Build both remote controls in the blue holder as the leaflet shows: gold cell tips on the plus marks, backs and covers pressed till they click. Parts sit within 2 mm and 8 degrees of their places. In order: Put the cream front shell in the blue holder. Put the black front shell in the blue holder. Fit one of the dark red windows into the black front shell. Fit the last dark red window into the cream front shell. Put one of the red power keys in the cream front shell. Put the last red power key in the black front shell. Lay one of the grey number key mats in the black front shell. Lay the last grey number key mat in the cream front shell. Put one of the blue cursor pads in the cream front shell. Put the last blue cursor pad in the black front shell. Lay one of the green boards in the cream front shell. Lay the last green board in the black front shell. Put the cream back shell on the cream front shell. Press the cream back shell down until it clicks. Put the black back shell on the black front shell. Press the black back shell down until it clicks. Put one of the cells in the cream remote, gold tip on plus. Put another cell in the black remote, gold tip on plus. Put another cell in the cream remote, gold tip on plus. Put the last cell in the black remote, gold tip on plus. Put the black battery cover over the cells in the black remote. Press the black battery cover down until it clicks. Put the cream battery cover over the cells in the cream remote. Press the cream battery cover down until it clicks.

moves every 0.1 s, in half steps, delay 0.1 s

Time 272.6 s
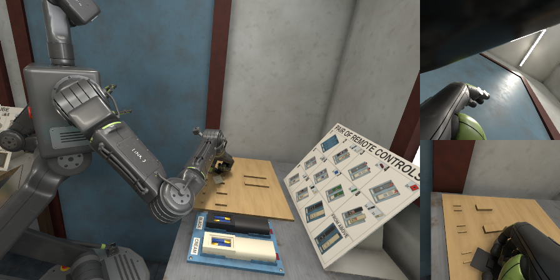C520 R513608456483597516570501571015t517525607i517567609m506543574r491540566l479539559e482579360 L408544483582451529549587508096t515512623i521394624m504394625r487393622l472396602e308587459

Rm500500497r500500497l500500498
Rt500503498i500497498
Rt500504499m500500497r500500497l500500497
Rt500503499m500500497r499500498
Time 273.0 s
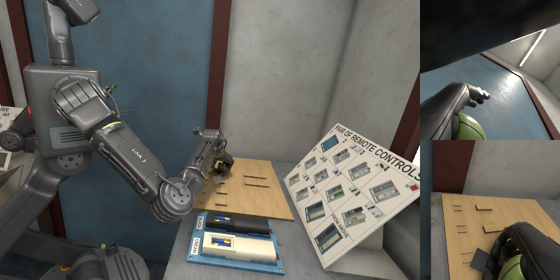C520 R513608456483597516570501571015t517525606i517567608m506543571r491540563l479539557e482579360 L408544483582451529549587508096t515512623i521394624m504394625r487393622l472396602e308587459

Ri501496499r499501498l500501498
Rt500502499m500500498
Rr500501499
hold
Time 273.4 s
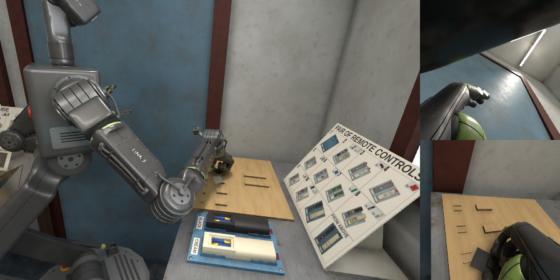C520 R513608456483597516570501571014t517526607i518567608m506543569r490541561l478540555e482579360 L408544483582451529549587508096t515512623i521394624m504394625r487393622l472396602e308587459

R501498502
R501494502
R500490500
R500484500
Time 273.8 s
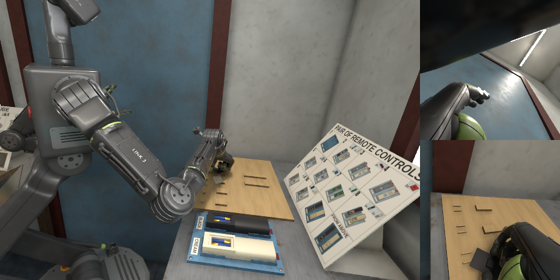C520 R513607456483597516570501572014t517526607i518567608m506543568r490541561l478540555e482579360 L408544483582451529549587508096t515512623i521394624m504394625r487393622l472396602e308587459

R501480502
R501476502
R500480500
hold
